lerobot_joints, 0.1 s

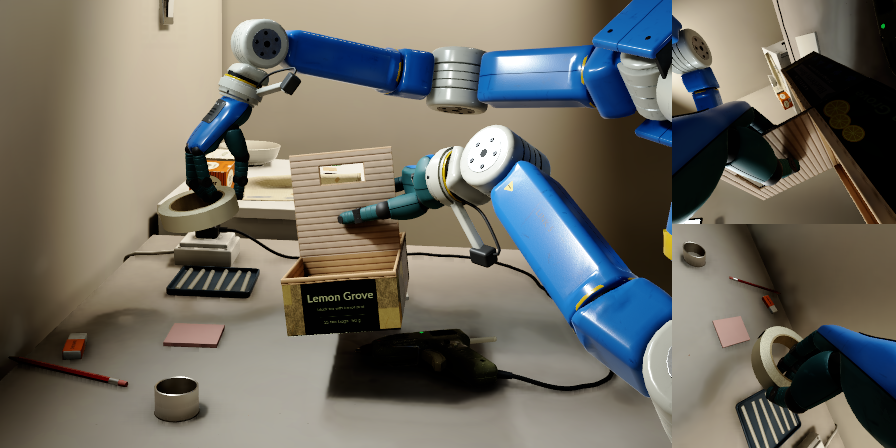R joints 52 70 -36 72 80 -77 -5, 635 -440 919, -23 -7 -97, 94 24 -24, 13, tips 16 32 124, 21 59 125, 4 61 125. L joints 47 15 -54 112 21 -47 -45, 506 -211 940, 86 -35 -38, 37 93 -2, 0, tips 15 -37 124, 23 -50 125, 4 -52 125. Torso joints 531. Base. Camera 742 730 1167, -22 -95 -24, -98 22 3
{"right_j1.pos": 51.8, "right_j2.pos": 69.6, "right_j3.pos": -35.9, "right_j4.pos": 72.5, "right_j5.pos": 80.2, "right_j6.pos": -77.2, "right_j7.pos": -5.1, "right_grip.pos": 13, "right_thumb_x.pos": 15.6, "right_thumb_y.pos": 31.8, "right_thumb_z.pos": 124.0, "right_index_x.pos": 21.2, "right_index_y.pos": 58.9, "right_index_z.pos": 125.3, "right_middle_x.pos": 3.8, "right_middle_y.pos": 60.5, "right_middle_z.pos": 125.0, "left_j1.pos": 47.0, "left_j2.pos": 15.0, "left_j3.pos": -54.5, "left_j4.pos": 111.6, "left_j5.pos": 21.1, "left_j6.pos": -47.5, "left_j7.pos": -44.9, "left_grip.pos": 0, "left_thumb_x.pos": 15.5, "left_thumb_y.pos": -37.0, "left_thumb_z.pos": 123.7, "left_index_x.pos": 23.1, "left_index_y.pos": -50.0, "left_index_z.pos": 125.4, "left_middle_x.pos": 3.8, "left_middle_y.pos": -52.3, "left_middle_z.pos": 125.1, "t1.pos": 531.0, "forward.pos": 0.0, "left.pos": 0.0, "turn_left.pos": 0.0}

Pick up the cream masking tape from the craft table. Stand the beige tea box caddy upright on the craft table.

{"right_j1.pos": 51.9, "right_j2.pos": 69.1, "right_j3.pos": -36.0, "right_j4.pos": 69.1, "right_j5.pos": 82.6, "right_j6.pos": -79.1, "right_j7.pos": -13.7, "right_grip.pos": 0, "right_thumb_x.pos": 17.3, "right_thumb_y.pos": 50.1, "right_thumb_z.pos": 117.9, "right_index_x.pos": 20.3, "right_index_y.pos": 47.2, "right_index_z.pos": 121.1, "right_middle_x.pos": 4.1, "right_middle_y.pos": 53.9, "right_middle_z.pos": 122.1, "left_j1.pos": 44.0, "left_j2.pos": 11.5, "left_j3.pos": -57.5, "left_j4.pos": 110.2, "left_j5.pos": 10.5, "left_j6.pos": -42.3, "left_j7.pos": -46.3, "left_grip.pos": 0, "left_thumb_x.pos": 18.8, "left_thumb_y.pos": -56.0, "left_thumb_z.pos": 116.4, "left_index_x.pos": 19.2, "left_index_y.pos": -37.7, "left_index_z.pos": 120.1, "left_middle_x.pos": 4.2, "left_middle_y.pos": -47.0, "left_middle_z.pos": 122.5, "t1.pos": 531.1, "forward.pos": 0.0, "left.pos": -0.1, "turn_left.pos": 0.0}
